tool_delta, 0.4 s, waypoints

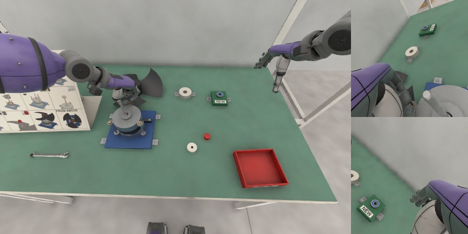R 301 327 391, 0 100 0, -15 0 99, 96, tips 15 -12 123, 21 106 124, 4 106 125, -13 107 122. L -178 444 380, -1 100 -8, -73 -6 -68, 0, tips 17 -35 106, 19 -55 108, 6 -45 63, -10 -42 56. Base. Head 4 55. Camera 536, 0 82 57, 100 0 0

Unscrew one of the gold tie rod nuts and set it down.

R500500500t500500500i500500500m500500500r500500500 L500503501503504444500t500494497i501507496m500500500r500500501 B500500500
